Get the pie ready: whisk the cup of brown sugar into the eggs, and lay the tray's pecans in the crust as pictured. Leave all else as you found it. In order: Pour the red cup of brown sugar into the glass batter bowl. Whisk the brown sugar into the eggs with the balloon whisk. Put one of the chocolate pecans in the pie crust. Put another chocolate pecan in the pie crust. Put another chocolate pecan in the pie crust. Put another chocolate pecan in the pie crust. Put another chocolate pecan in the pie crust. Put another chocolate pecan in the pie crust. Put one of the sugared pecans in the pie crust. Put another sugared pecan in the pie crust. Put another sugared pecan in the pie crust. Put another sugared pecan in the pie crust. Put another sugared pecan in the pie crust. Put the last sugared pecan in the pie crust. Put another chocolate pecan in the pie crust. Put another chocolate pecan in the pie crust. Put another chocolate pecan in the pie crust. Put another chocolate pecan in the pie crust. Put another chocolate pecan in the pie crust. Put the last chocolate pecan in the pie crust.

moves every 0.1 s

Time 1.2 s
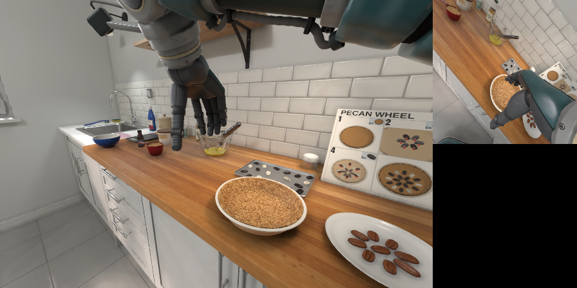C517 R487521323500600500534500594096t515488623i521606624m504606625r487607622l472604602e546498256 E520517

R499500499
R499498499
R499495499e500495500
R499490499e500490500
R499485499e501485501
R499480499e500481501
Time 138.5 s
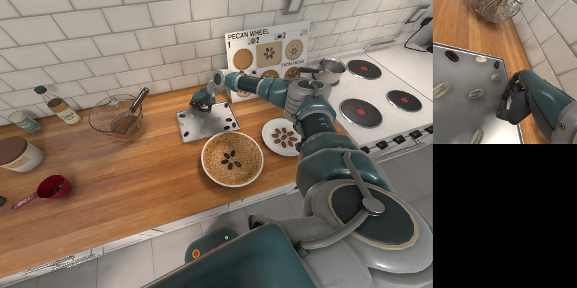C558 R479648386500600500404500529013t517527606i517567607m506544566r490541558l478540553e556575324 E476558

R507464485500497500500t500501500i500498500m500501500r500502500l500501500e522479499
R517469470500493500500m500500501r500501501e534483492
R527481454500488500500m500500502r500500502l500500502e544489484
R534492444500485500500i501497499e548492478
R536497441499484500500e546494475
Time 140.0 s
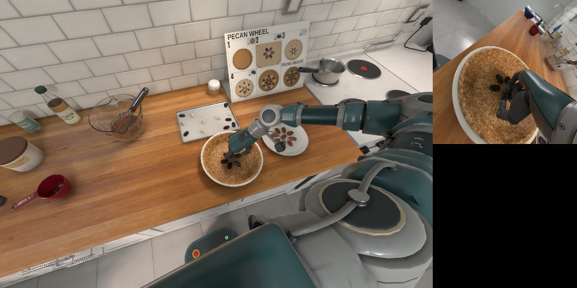C558 R519647323500600500405500470013t518527607i517566608m506544565r490542558l478541553e603561296 E476558

R500511498500499500500m500500502l501500501
Rr500499502
Rl500500502
hold
Ri500498499m500500501
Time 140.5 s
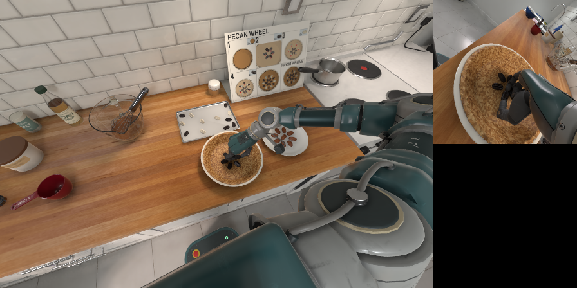C558 R519650322500600500405500469014t517527606i517567608m506544567r490541560l478541555e602562296 E476558

R499500499t500500499i500499500m500500501l501500499
R499501499t500499500i500501500m500500499
Rt500498500i500502500m500500499
R500500499t500498500i500502500
Rt500497500i500503500
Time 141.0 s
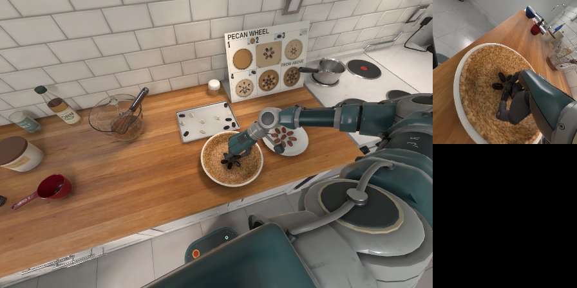C558 R519651322500600500405500469017t517525606i517568608m506544567r490541560l479541554e602562296 E476558

hold
Ri499502500
hold
hold
R499498499
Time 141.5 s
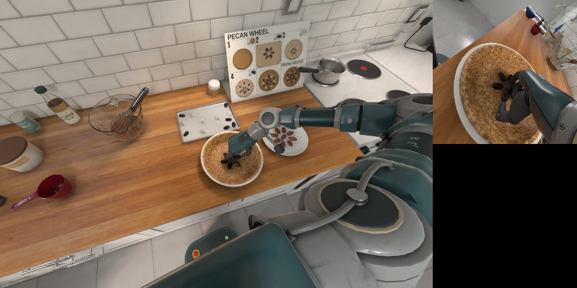C558 R519651322500600500405500469019t517523606i517571607m506544567r490541560l479541554e602562296 E476558

R499491499
R498483499m500500502r500500501l500500501
R493475503m500499505r500499503l500500503
R485471508500499500500m500499505r500498503
R469476518500498500500m500500505r500499503l500500503e484504520
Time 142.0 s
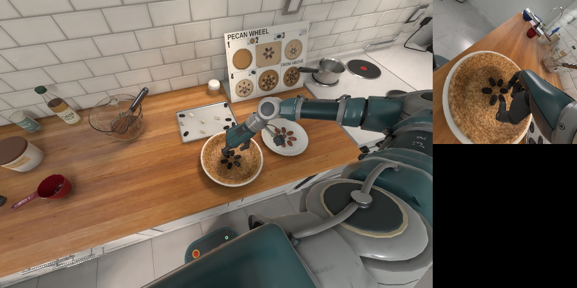C558 R515640325500600500405500468019t517523606i517571608m506543571r490540563l479540556e602560296 E476558

R456487526499497501500m500500503r500500502e471510533
R448495531499496501500r500500502
R446498533500496501500m500500501r500500502l500499501
R446499532500496501500
R447499532500496502500
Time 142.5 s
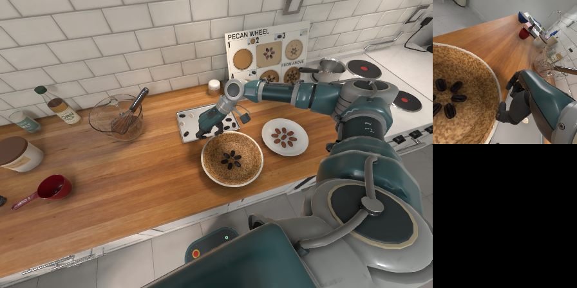C558 R491638340498600499407498463019t517523606i517571608m506544574r490540565l478540558e582568314 E476558

R447499532500496502500l500499501e446512528
R446499533500496502500e442509525
R446499533500496502500e439507521
R447501531500496501500
R452504528501497501500
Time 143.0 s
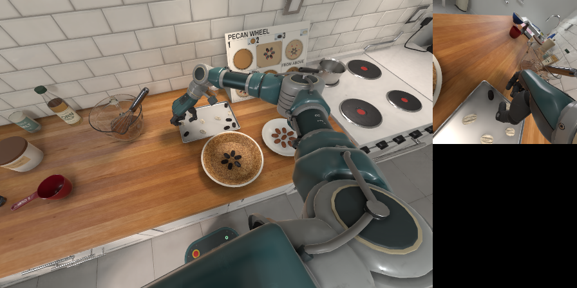C558 R461638358495600496411494455019t517523606i517571608m506544574r490540566l478539559e552573326 E476558

R460509523501498501500
R475516514501498501500
R489520506
R498515501
R500505500
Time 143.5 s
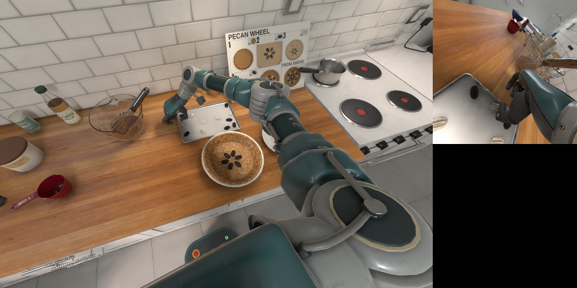C558 R452645364494600497412493453019t517523606i517571608m506544574r490540566l478539559e533578326 E476558

hold
hold
R500506500t500503500i500497500
R500511501t500505500i500495500
R500513500
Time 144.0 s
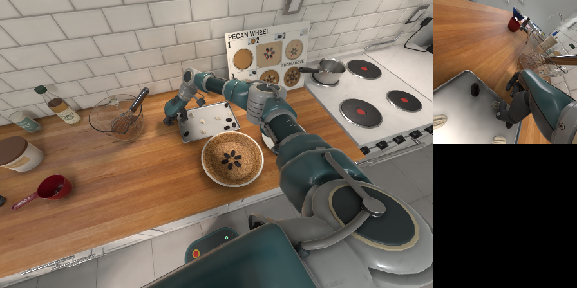C558 R452648364494600497412493453016t517525606i517568608m506544574r490540566l478539559e531579326 E476558

R500509499t500501500i500499500
R501504498t500500499i500498499m500500499r500501499l501501499
R503501497t500499500i500499500m500500501r500501500l501500500
R505500496i500499500m500500501
R506500496t500502500i500497499m500500498r500500499l500500499
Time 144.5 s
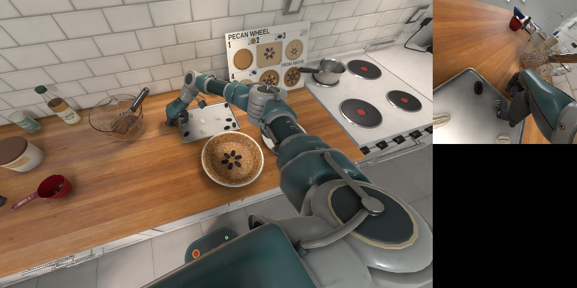C558 R454650364494600497412494453012t517527606i517566608m506543575r490541566l479539559e532581325 E476558

R507500495t501503500i501496499m500500497r500500497l500500497
R508500495m500500497
R508500494t501499501i500502501m500500502r500500502l500500502
R509500494t500498502i499503501r500500502l500500502e510498501
R509500494t500497502
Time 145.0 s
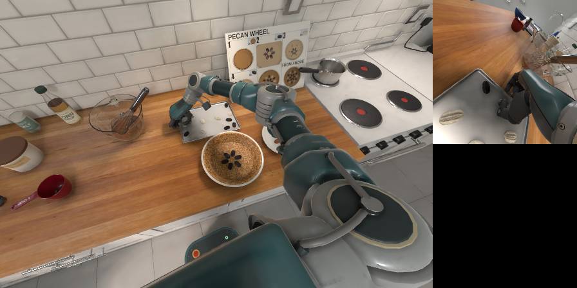C558 R458650362494600497412494453009t517530606i518565607m506543574r491540565l479539559e538580326 E476558

R509500495r499500501l500500501
R508500495t501497501
R509500495r500500501
R509500494
R508498495t499500500
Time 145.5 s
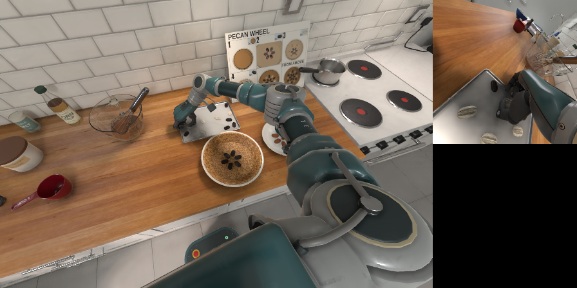C558 R462650360494600497412494453012t518527607i517565608m506543574r490540566l479539560e544580325 E476558

R504492497t499501500
R501486499
R498483506501496499500
R497484513502491497500
R496490517502488496500
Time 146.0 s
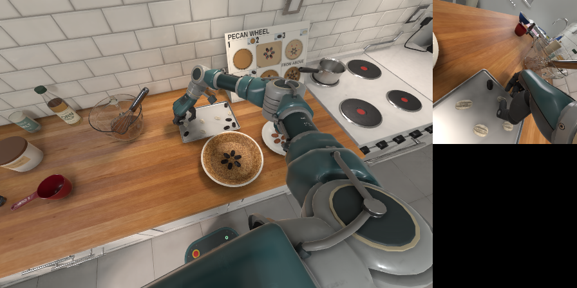C558 R463645363496600498415496448012t517528607i517565608m506543574r490540566l479539560e542577327 E476558

R496496516502489496500
R498500509502493497500
hold
hold
R500499498
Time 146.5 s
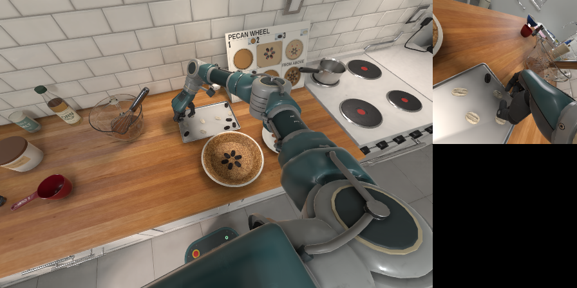C558 R462644368500600500421500439012t517528607i517565608m506543574r490540566l479539560e533575327 E476558

R499500498500499500500
R499502497500492500500
R499504495500485500500
R499506494500480500500
R499507493500478499500
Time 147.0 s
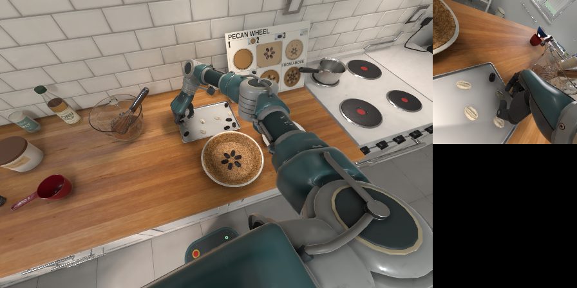C558 R462646366500600500436499423012t517528607i517565608m506543574r490540566l479539560e525576326 E476558

R499508493500480499500
R499508494500483499500
R501507495500487500500
R501504494501492500500
R501502494e488501496
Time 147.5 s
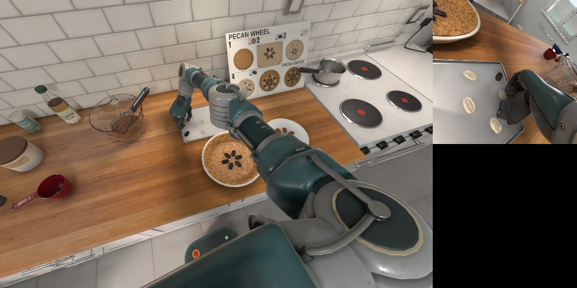C558 R462650365500600499455499410012t517528607i517565608m506543574r490540566l479539560e506576321 E476558

Re494501498
hold
hold
hold
hold
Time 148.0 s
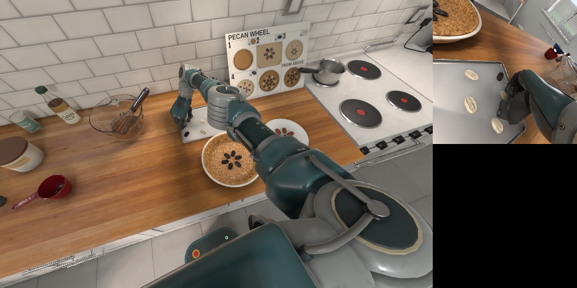C558 R462651365500600500456500410012t517528607i517565608m506543574r490540566l479539560e505577321 E476558

R501493496
R500487496
R500485497
R497487497
R496492497
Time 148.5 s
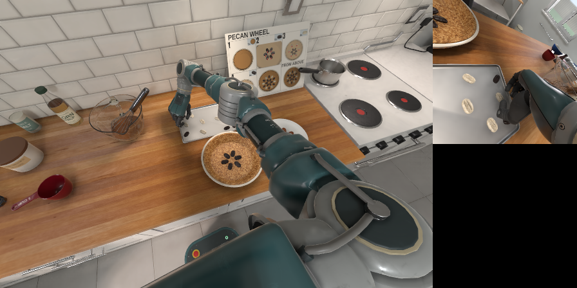C558 R461646365500600500456500410012t517528607i517565608m506543574r490540566l479539560e512576323 E476558

hold
hold
hold
hold
R501499497
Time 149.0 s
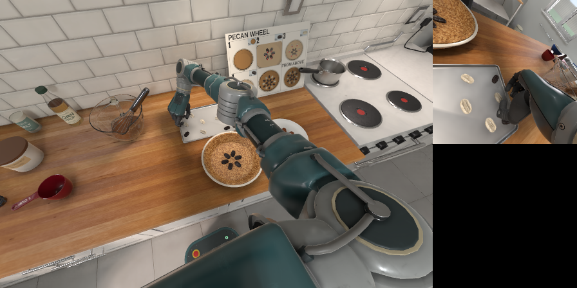C558 R461646365500600500456500410012t517528607i517565608m506543574r490540566l479539560e511576323 E476558

R501499497500502500500t500498499i500503500
R501499497500507500500
R501499497500512500500t500498500
R502499498500518500500
R501499498500524500500
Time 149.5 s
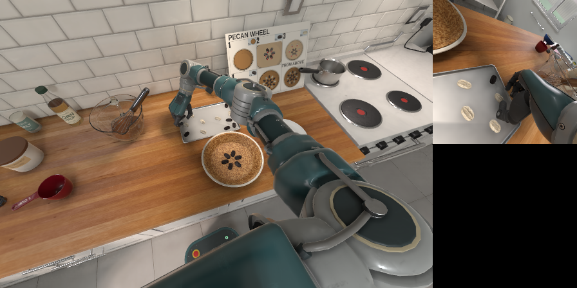C558 R462646365501600500439500421015t517526606i517568608m506543574r490540566l479539560e521578325 E476558

R501499498500530500500
R501500498500534500500e547506499
R501499498500535501500
R501499498500535501500
R501500499501536501500
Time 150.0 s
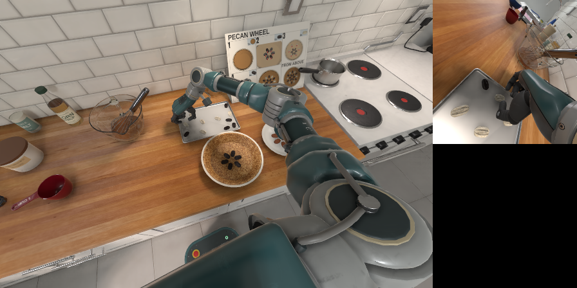C558 R462645365500600500407500464015t517526607i517568608m506543574r490540566l479539560e544581325 E476558

R501500499501536500500
R501499498500536500500e527493497
R500499498500536500500
R501499498500536501500
R501500497500535501500
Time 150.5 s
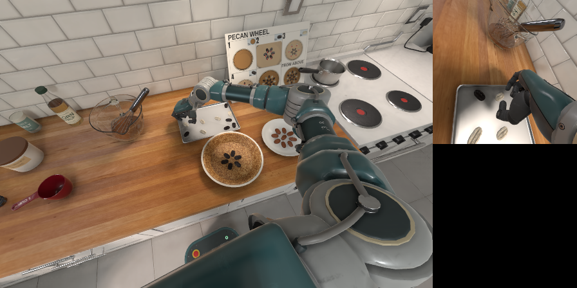C558 R463646365500600500406500533015t517526607i517568608m506543574r490540566l479539560e557578323 E476558

R501499498500535500500
R500499498500536500500
R500499499500536500500
R501500498501536500500
R501499498501536500500
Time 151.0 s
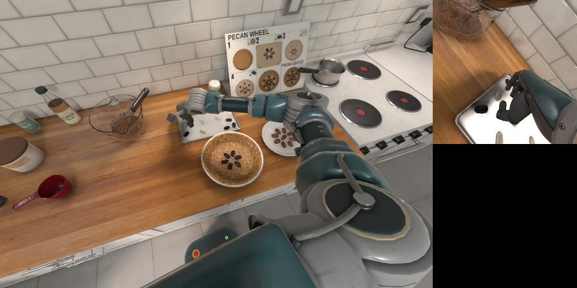C558 R463645365500600500443499582015t517526607i517568608m506543574r490540566l479539560e558582321 E476558

R500500498500537500500
R500500498500537500500e477512500
R500500498500534499500
R501500498500531499500
R501500498500526499500
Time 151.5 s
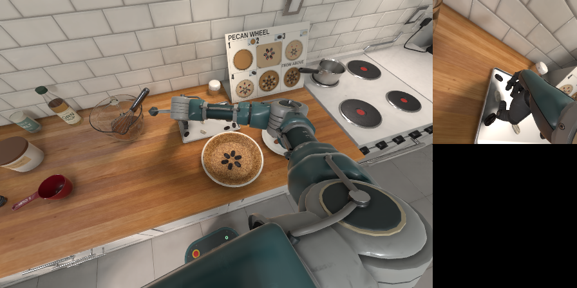C558 R464645365499600500494500600015t517526607i517568608m506543574r490540566l479539560e548589321 E476558

R500500498500520499500
R500499498500513499500
R500500498500507499500
hold
R500500499500500500500
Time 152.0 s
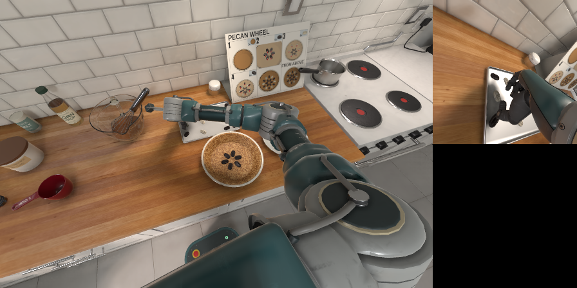C558 R464645364500600501516499599015t517526607i517568608m506543574r490540566l479539560e542591320 E476558

hold
hold
R497508500500499500500
R494517501500498500500
R495520501
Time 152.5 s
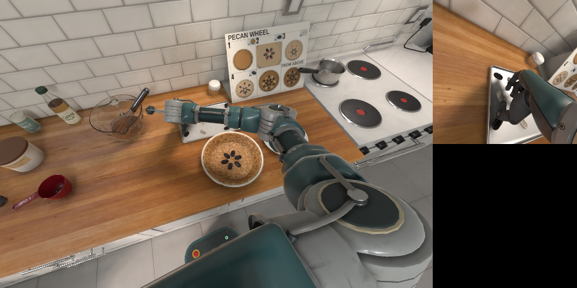C558 R463650365500600500514500599015t517526607i517568608m506543574r490540566l479539560e541592320 E476558

R497515500
R500508499e499500500
hold
hold
hold
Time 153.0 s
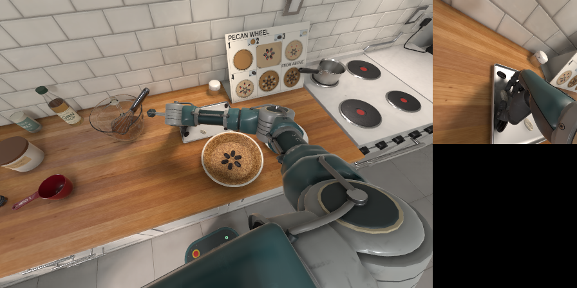C558 R462653366499600501514500599015t517526606i518568607m506543574r490540566l479539560e541593320 E476558

Rt500505500i500496501
hold
Ri500496501
Ri500496500
Ri500496500
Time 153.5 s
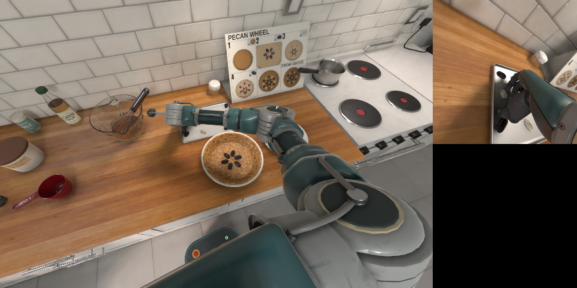C558 R462653366499600501514499599008t517531606i518564607m506543574r490540566l479539560e541593320 E476558

Rt500502501i500496501
Rt500499500i500500501
Rt500501499i500498499m500500498r500500498l500500498
Rm500500497r500500497l501500497
Rt501504499i501497499m500500497
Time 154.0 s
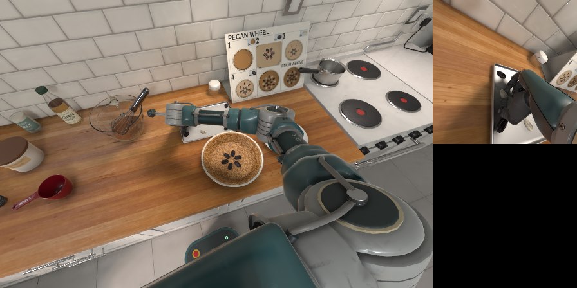C558 R462653366499600501514499599006t517531606i518561607m506544572r490540564l479539558e541593319 E476558

Rm500500497r500500497l501501497
Ri500497500m500500497r500500497
Rm500500497l500500498
Rm500500497r500500497l500500498
hold
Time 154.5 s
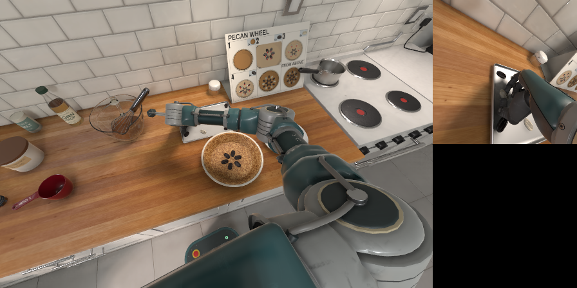C558 R462653366499600501514499599005t518532606i518561607m506544567r491540560l479540554e541593320 E476558

Rm500500497l500501498
Rm500501498r499501498
hold
hold
R499494498
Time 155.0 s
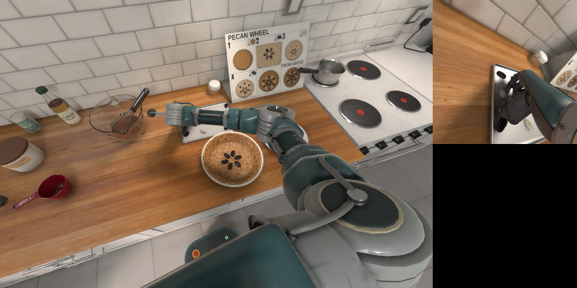C558 R462653366499600501514499599006t518532606i518561607m506544565r490541558l479541552e541593320 E476558

R500485498
R502473498500498499500t500503499i501496499r500501499l500501500
R506466495500495499500
R517468489500486498500
R530476483500476496500t500504499r500501500
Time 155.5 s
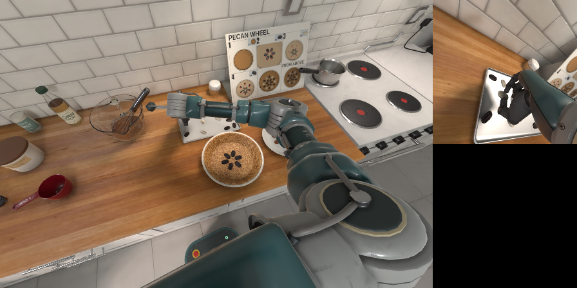C558 R468639363502600501500499600004t518533606i519560607m506545565r490542557l478542552e548588321 E476558

R539487478501470495500e559479495
R542495475501467494500t500504498
R542499474501466494500
R541500475502466495500
R541500475502466496500
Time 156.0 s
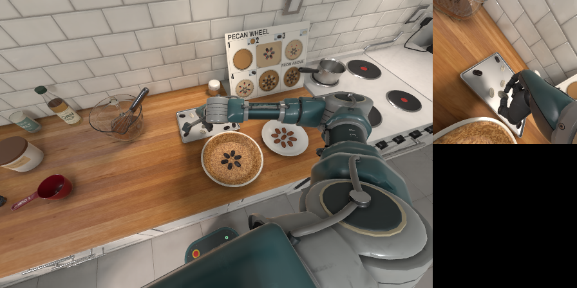C558 R489637352509599508444499583004t518533606i519560608m506545565r490543557l478542552e577577315 E476558

R542500475503466496500
R542500475504466496500
R542501475504466497500
R540505475504467497500
R537511477504470498500
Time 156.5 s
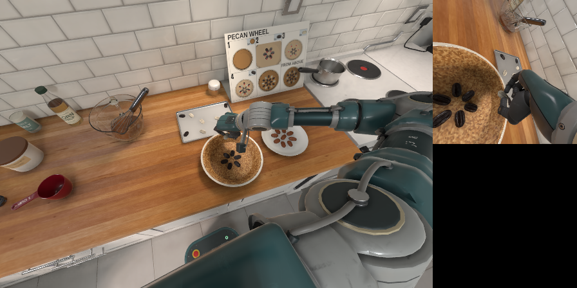C558 R510638340508597521407499537004t518533606i519560608m506545565r490543557l478542552e600562298 E476558

R527521483503478498500
R516529491501487499500
R506528496
R501521498
R499510498500500500500
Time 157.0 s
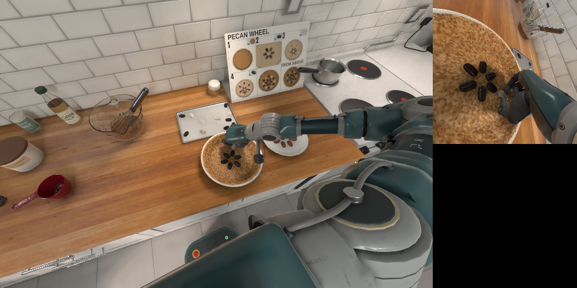C558 R516649337505597524402500521004t518533606i519560608m506545565r490543557l478542552e604561294 E476558

hold
hold
hold
R499501498t500503499i500497499
R499502497t500501500i500499500
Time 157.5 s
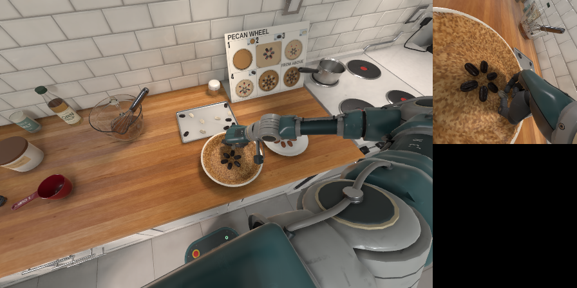C558 R516650337505597524402500521004t518533606i519560608m506545565r490543557l478542552e603562294 E476558

Rt500499500i500501500
Rt500498500i500501500
Rt500497501i500502500
R499498499t500497500i500503500
R499492499t500497500i500505500
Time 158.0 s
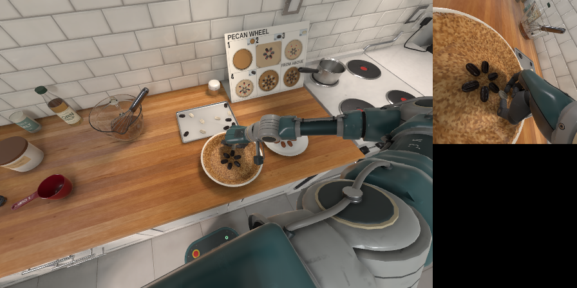C558 R516650337505597524402500521009t517530607i518563608m506545565r490543557l478542552e603562294 E476558

R500484500m500500502r500499502l500499501
R500476504i499502500m500499505r500498503l500500503
R500472511498499500500m500499507r500498504l501498505
R501477528496497499500r500498504l500499503
R502486545493495499500m500500504e488499518
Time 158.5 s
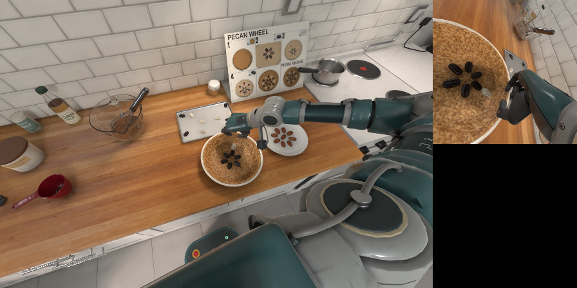C558 R517640343505598521402501519011t517528607i518565608m506543572r490540562l478540557e604558294 E476558

R502494556491494499500r500500502l500500502
R502497560491494499500r500500502
R502500558491494499500m500500501r500500502
R502499557492494499500r500500502l501500501
R502503550493495499500
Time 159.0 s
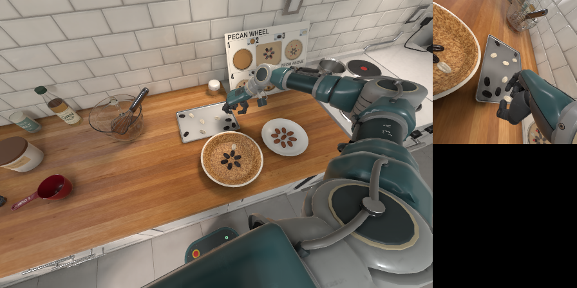C558 R518639375506600504400505507011t517528607i517565608m506543574r490540565l479540559e589564309 E476558

R502509541494496498500r500501501
R501516525497497498500l500499501
R500519511499499499500
R501514501
hold
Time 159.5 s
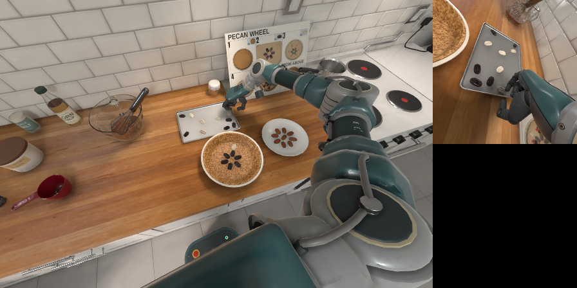C558 R519646383507600499400507503011t517528607i517565608m506543574r490540566l479539560e576570317 E476558

hold
hold
hold
hold
hold
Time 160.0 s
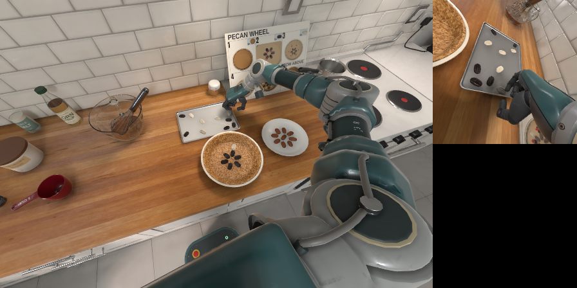C558 R519646384507600499400507504011t517528607i517565608m506543574r490540566l479539560e576571317 E476558

hold
hold
R499505498
R499511497
R499512497
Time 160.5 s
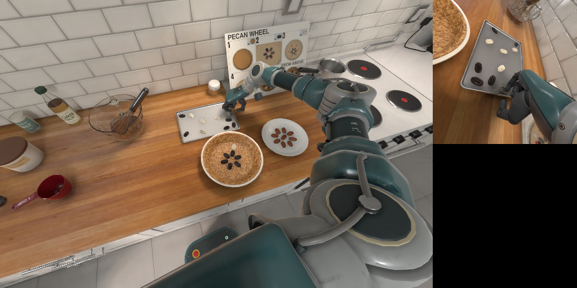C558 R519649383507600499400507503011t517528607i517565608m506543574r490540566l479539560e575572317 E476558

R500508498
R499504498
R497501498
R495500497
R493500497
